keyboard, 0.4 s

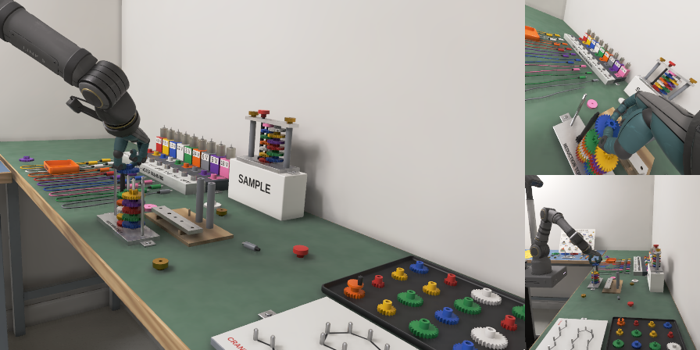R -261 206 898, -20 96 17, 49 -5 87, 6, tips 15 26 90, 15 51 92, 5 37 56. Base. Camera 333, 1 22 98, 100 -7 0

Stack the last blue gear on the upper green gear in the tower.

> f9 x4
